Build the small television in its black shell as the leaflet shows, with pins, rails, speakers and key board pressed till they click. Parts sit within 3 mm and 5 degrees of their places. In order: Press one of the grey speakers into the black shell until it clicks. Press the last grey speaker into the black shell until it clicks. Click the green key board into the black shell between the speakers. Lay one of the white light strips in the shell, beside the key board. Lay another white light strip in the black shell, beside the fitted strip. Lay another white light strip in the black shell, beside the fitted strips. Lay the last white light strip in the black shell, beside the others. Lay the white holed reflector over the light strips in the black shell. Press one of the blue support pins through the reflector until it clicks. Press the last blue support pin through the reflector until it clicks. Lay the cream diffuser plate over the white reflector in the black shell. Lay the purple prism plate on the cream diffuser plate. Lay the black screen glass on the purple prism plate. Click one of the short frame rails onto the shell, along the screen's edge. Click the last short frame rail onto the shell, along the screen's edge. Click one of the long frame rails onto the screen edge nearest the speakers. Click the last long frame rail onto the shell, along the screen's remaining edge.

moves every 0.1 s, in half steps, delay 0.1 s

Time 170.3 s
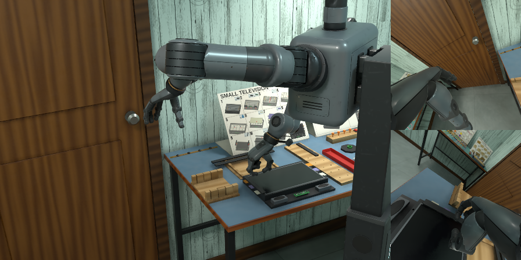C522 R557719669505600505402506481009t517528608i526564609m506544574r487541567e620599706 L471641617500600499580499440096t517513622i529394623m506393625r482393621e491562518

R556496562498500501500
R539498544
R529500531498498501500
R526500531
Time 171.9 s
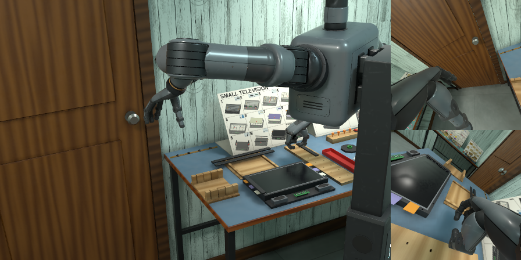C522 R606721726500600502402500479009t517529608i526564609m506544575r487541567e668615683 L471640617500600499580499440096t517513622i529394623m506393625r482393621e491562518

R564522576
R551524562
R533526541500500500500
R517520520
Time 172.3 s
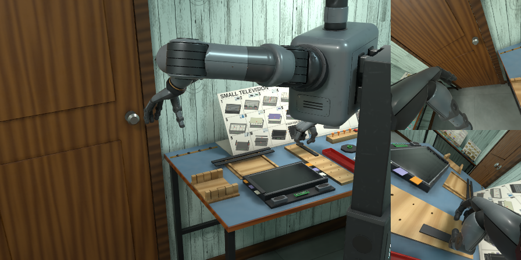C522 R616725738499600502402499479009t517529608i526564609m506544575r487541567e662621684 L471640617500600499580499440096t517513622i529394623m506393625r482393621e491562518

R507510507
hold
hold
hold
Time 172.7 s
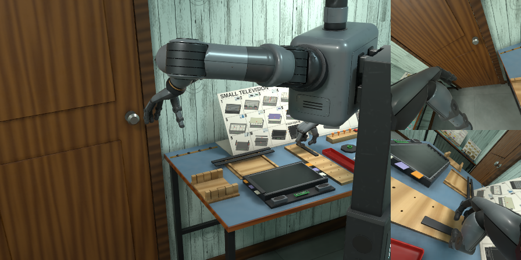C522 R617727740499600502402499479009t517529608i526564609m506544575r487541567e657624684 L471640617500600499580499440096t517513622i529394623m506393625r482393621e491562518

R504514502499502498500
R508526505
R504526502
R500518500
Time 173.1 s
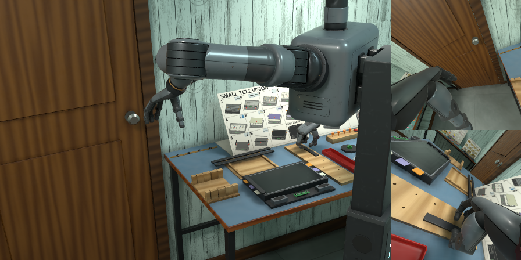C522 R618731740499600501402499480009t517529608i526564609m506544575r487541567e652628684 L471640617500600499580499440096t517513622i529394623m506393625r482393621e491562518

R500510500
R500502500502500499500
R502500499
hold
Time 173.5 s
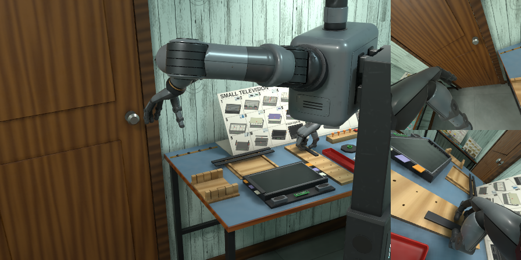C522 R618733740500600501402500480009t517529608i526564609m506544575r487541567e651628684 L471640617500600499580499440096t517513622i529394623m506393625r482393621e491562518

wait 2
Rt500504500i499495500
hold
Ri499495500
Rt500497500i499495500
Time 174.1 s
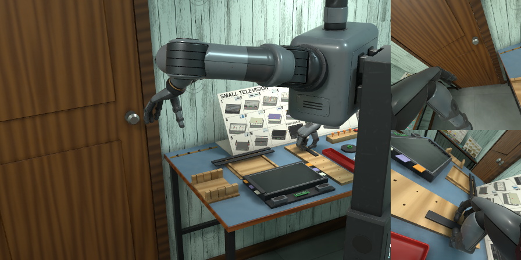C522 R619733740500600502402500480005t517531608i525560609m506544575r487541567e652628684 L471640617500600499580499440096t517513622i529394623m506393625r482393621e491562518

Rt501501498i500496498m500500499r500500499
Rt501502498m500500498r500500498
Rt501506498i500497498
Rm500500498r500500498
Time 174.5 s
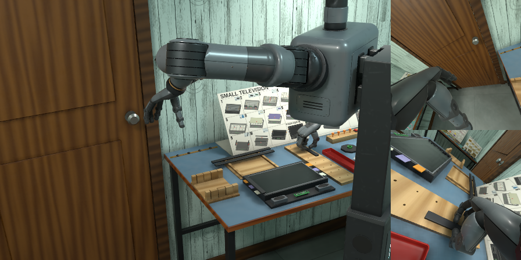C522 R619733740500600502402500480005t517530607i525558609m506544574r487541566e652628684 L471640617500600499580499440096t517513622i529394623m506393625r482393621e491562518

R501494502t501506498i500495498m500500498r500500498
R500486500t501507498i500494497
R500474493
R499460479499502498500t501508497i499492496m500500498r500500499
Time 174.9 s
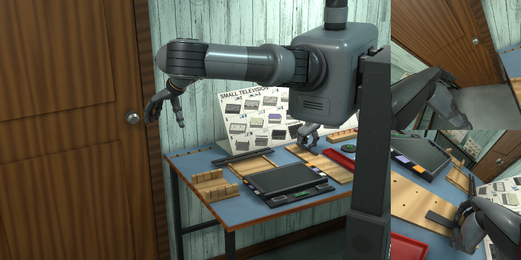C522 R618730740500600502402500480004t517530608i525559609m506544572r487541563e656625684 L471640617500600499580499440096t517513622i529394623m506393625r482393621e491562518

R497452457
R492456427501500497500t501510496i499491495r500500499
R489464408501500497500
R486472398
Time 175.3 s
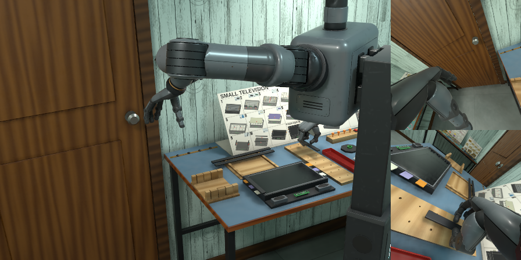C522 R618721729503600502402503481004t517530608i525558609m506544570r487541562e672611681 L471640617500600499580499440096t517513622i529394623m506393625r482393621e491562518

R484482396499502498500t501512495i499489494m500500499r500501499
R486490398501502497500
R486496398501500497500t502513494i499488493m500500499r500500499
R486502398501500497500
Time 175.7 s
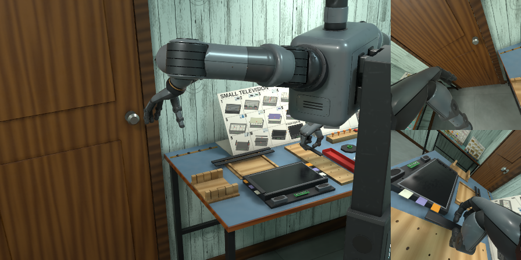C522 R615718707505600503402505482004t517531608i525558610m506544569r487542562e680603677 L471640617500600499580499440096t517513622i529394623m506393625r482393621e491562518

R487508404501502497500t502514493i499487492m500500499r500500499
R488512413
R492516432499500498500t502516493i499486492m500500499
R495518458
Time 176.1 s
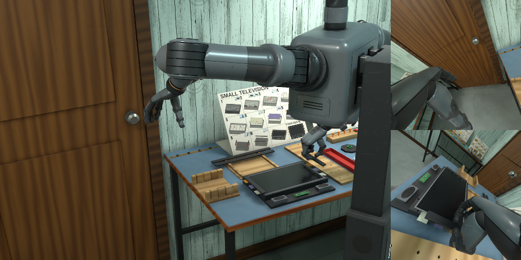C522 R612720688507600504402507483004t517531608i525558609m506544568r487541561e683602674 L471640617500600499580499440096t517513622i529394623m506393625r482393621e491562518

R497516481t503517492i499485491m500500499r500500499
R498508494i499484490
hold
Rt503518491i499483489m500500499r500500499
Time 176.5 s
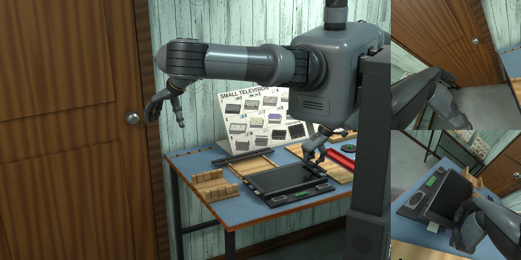C522 R612722684508600503402508483004t517531608i525559610m506544567r487541560e683604673 L471640617500600499580499440096t517513622i529394623m506393625r482393621e491562518

hold
R501506502502500499500t503519490i499482488m500500499r500501499
R501518502503498501500
R500524500t503520489i498481487m500500499
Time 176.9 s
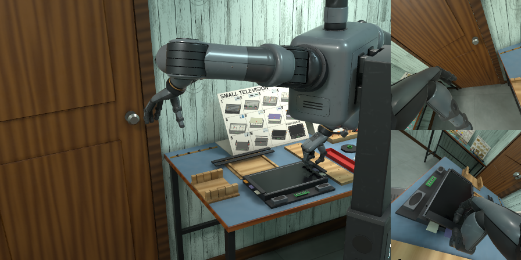C522 R612723684508600504402508483004t517531608i525558610m506544566r487542559e682605673 L471640617500600499580499440096t517513622i529394623m506393625r482393621e491562518

R500520500
R500512500t503522488i498480486r500500499
R500506500
Rt505523487m500500499
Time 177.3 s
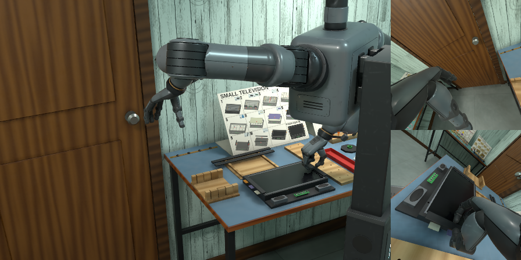C522 R612726684507600504402508482004t516530609i525558609m506544565r487542558e682608672 L471640617500600499580499440096t517513622i529394623m506393625r482393621e491562518

hold
Rt505525486i498480486
R501508502
R501516502
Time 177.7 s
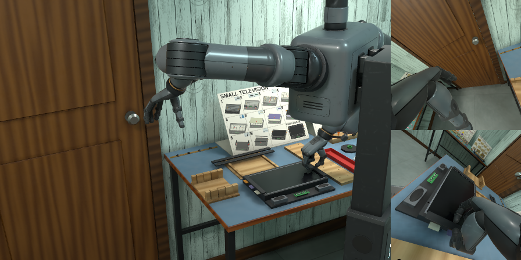C522 R612726684507600505402508482004t516530609i525558609m506544564r487542558e682608672 L471640617500600499580499440096t517513622i529394623m506393625r482393621e491562518

R501522502
R501526502i499479485m500501499r500501499
R501530502e496528486
R501534502e495532484
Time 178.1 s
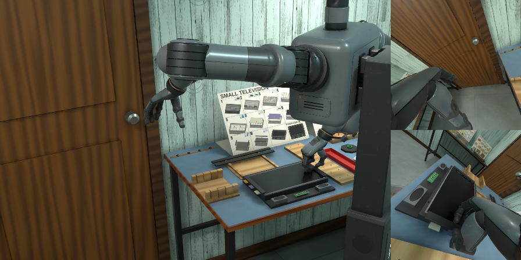C522 R612727684507600505402508482006t516529607i525557607m506545564r486543557e682609672 L471640616500600499580500440096t517513622i529394623m506393625r482393621e491562518

Re496530486
R501534502t505526488i498480488
R504528502
R499504506 L498502508
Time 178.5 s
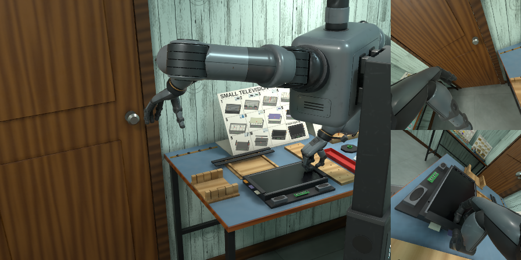C522 R612727684507600505402508482006t516529607i525557607m506545564r486543557e681609672 L471640616500600499580500440096t517513622i529394623m506393625r482393621e491563518

hold
L499500506
hold
L499500503
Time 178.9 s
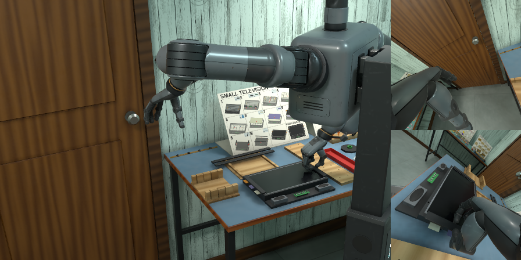C522 R612727684508600505402508482005t516529608i525557608m506545564r486543557e682608672 L471641617500600499580499440096t517513622i529394623m506393625r482393621e491563518

R499506506
R499504506
R499502503
hold
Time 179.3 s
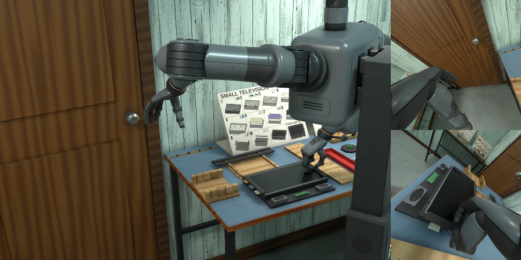C522 R612727684507600504402508482005t516529609i525557609m506545564r486543557e682608672 L471641617500600499580499440096t517513622i529394623m506393625r482393621e491563518

Rt505526485i498480485
hold
R500500500
hold
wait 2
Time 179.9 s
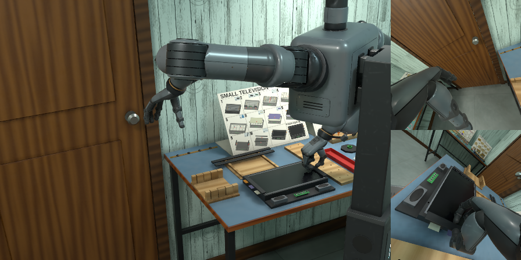C522 R612727684507600505402508482005t516530609i525557609m506545564r486543557e682608672 L471641617500600499580499440096t517513622i529394623m506393625r482393621e491563518

Rt505524486
R499502503t502512494i499490494
R500504504t500499500i500499500
R499506506i500501500
Rt500498500i500502500
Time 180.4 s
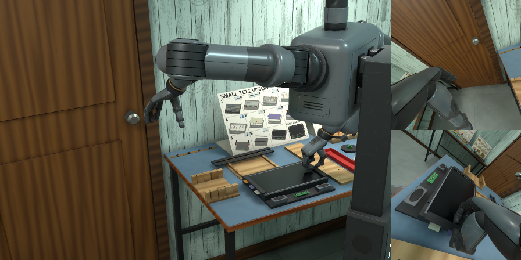C522 R612727684507600505402508482006t516529609i525557609m506545564r486543557e682608672 L471641617500600499580499440096t517513622i529394623m506393625r482393621e491563518

Rt499497500i500503500
Rt500496500i501504500
Ri501506500m500499505r500498504
Rt501501499i500504500m500500506r500499505
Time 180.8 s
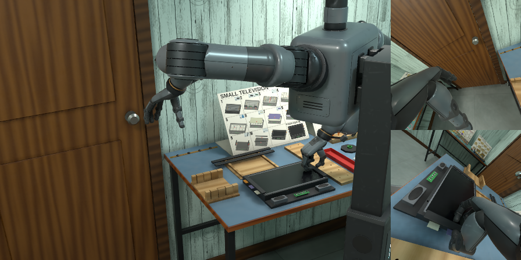C522 R612728685507600504402508482011t516526609i525561609m506545564r486543557e682609672 L471641618500600499580499440096t517513622i529394623m506393625r482393621e491563518

Rt501503499m500500506r500499505
R502498499m500500506r500499505
R497486502500502500500r500499504
R491466508500506500500m500499504r500499504
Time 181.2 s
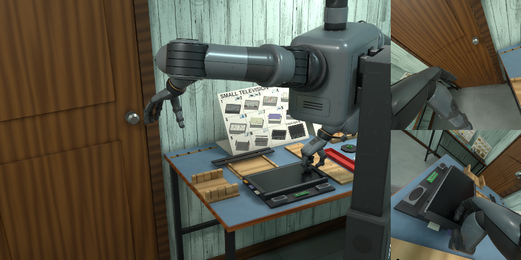C522 R612726685507600505402508483010t517528608i525564609m506544573r487541564e682608672 L471641617500600499580499440096t517513622i529394623m506393625r482393621e491563518

R471460521500520500500
R445468537501540502500
R425480550502552503500
R417488557502558503500
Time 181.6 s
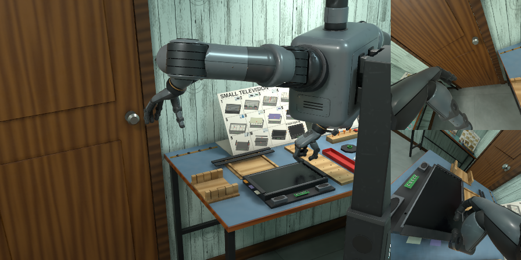C522 R601719692507600503401507508009t517528608i525564609m506544575r487540567e678604679 L471641617500600499580499440096t517513622i529394623m506393625r482393621e491563518

R415492560500558504500
R417494559503558505500
R417498557503560505500
R417500557502560503500
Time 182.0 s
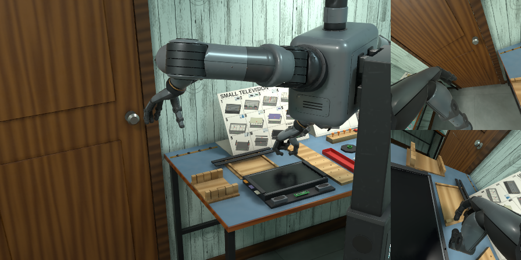C522 R585718703505600501411504546009t517528608i525564609m506544575r487540567e670607686 L471641618500600499580499440096t517513622i529394623m506393625r482393621e491563518

R417504557502558503500e441556511
R415506556502558503500
R414510559502558503500
R414512559505558504500
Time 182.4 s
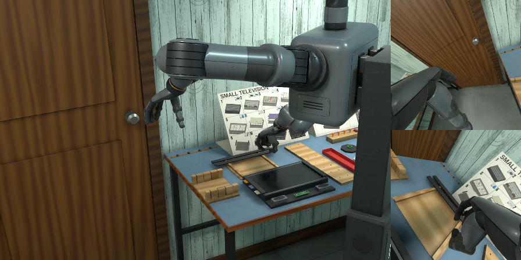C522 R565720717502600500444501583009t517528608i525564609m506544575r487540567e653622688 L471641617500600499580499440096t517513622i529394623m506393625r482393621e491563518

R418516554505554504500e408568485
R427522549502550503500e402558484
R444526538502540503500e416544482
R466526521503524501500
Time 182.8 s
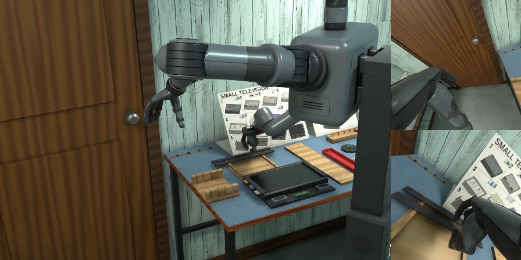C522 R549724727500600500477500597009t517528608i525564609m506544575r487540567e634634684 L471641617500600499580499440096t517513622i529394623m506393625r482393621e491563518

R485520510503510501500
hold
hold
R502500499500500500500
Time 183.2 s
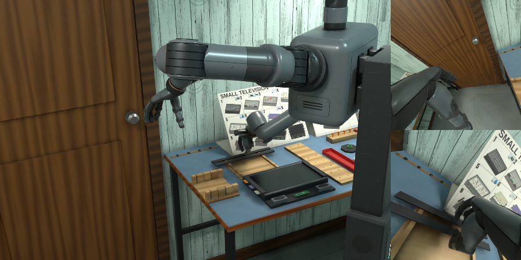C522 R547727728500600501481499598009t517528608i525564609m506544575r487540567e630636683 L471641617500600499580499440096t517513622i529394623m506393625r482393621e491563518

hold
hold
R499508498499500498500
R498522494496500498500
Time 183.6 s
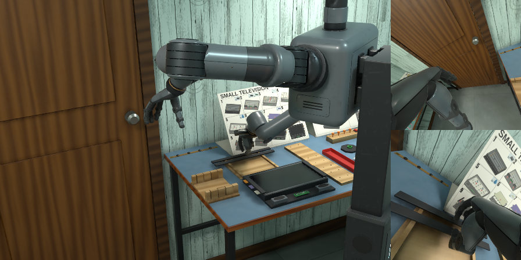C522 R547728728500600501482499598009t517528608i525564609m506544575r487540567e629637683 L471641617500600499580499440096t517513622i529394623m506393625r482393621e491563518

R499526491496500498500
R501520490
R502512492
R501508487
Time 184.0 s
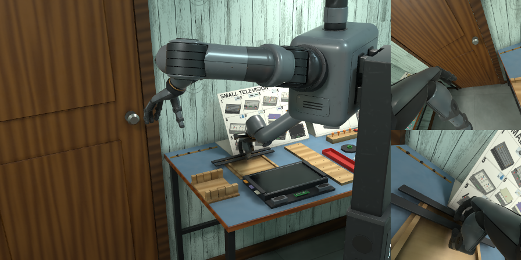C522 R547732726501600499482501598009t517528608i525564609m506544575r487540567e627638681 L471641617500600499580499440096t517513622i529394623m506393625r482393621e491563518

R503506489
R503504493
hold
hold
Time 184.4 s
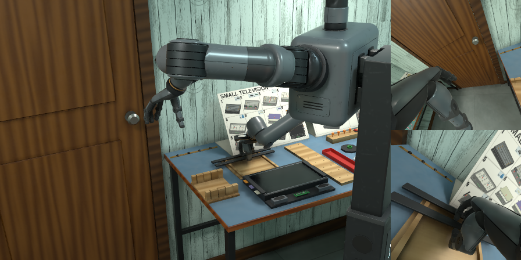C522 R547732724501600500481501598009t517528608i526564609m506544575r487540567e628639680 L471641617500600499580499440096t517513622i529394623m506393625r482393621e491563518

hold
Rt500504500
hold
Rt500504500
hold
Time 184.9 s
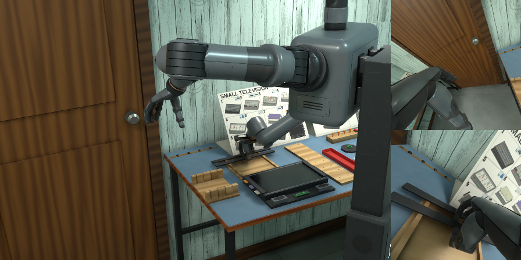C522 R547732724501600500481501598005t517532608i526564609m506544575r487540567e628639681 L471641617500600499580499440096t517513622i529394623m506393625r482393621e491563518

hold
Rt500502500
Rt500502500
Rt500503500
hold
Rt500502500
Rt501501498i500496498
Rm500500498r500500499
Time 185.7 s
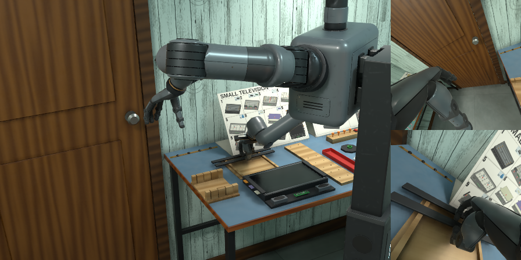C522 R547732724501600500481501598002t517535608i526564609m506544575r487540567e628639681 L471641617500600499580499440096t517513622i529394623m506393625r482393621e491563518

Rr500500498
Ri500497499m500500498
R500496500t500503499m500500498r500500498
R500486500
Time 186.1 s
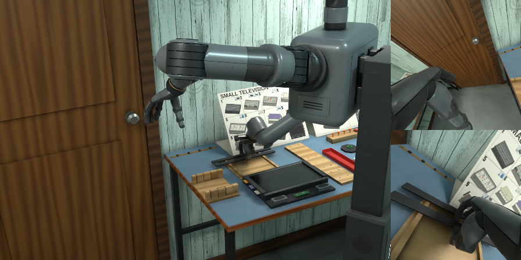C522 R548732724501600499481501598003t517534607i525563608m506544573r487540565e628639680 L471641617500600499580499440096t517513622i529394623m506393625r482393621e491563518

R505470492i500497499
R512454478498500501500t501504499i500496499m500500499r500500499
R524452456497500499500t501505498
R537456432i500495498m500500499e559484503
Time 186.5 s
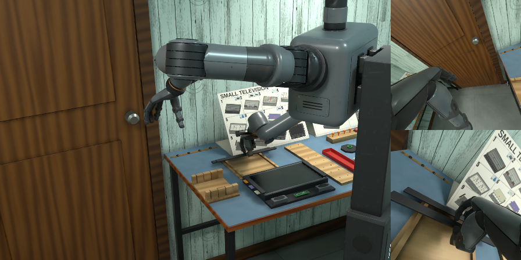C522 R550724719501600499482502598002t517534607i525563609m506544571r487540563e635636682 L471641617500600499580499440096t517513622i529394623m506393625r482393621e491563518

R547464416497502499500t501506497i500494497r500500499e562486497
R550474410496502498500t501507497i500493497m500500499e558490487
R548482408496500498500e552494481
R550488407496500498500t501508496i499492496m500500499r500501499e548496479
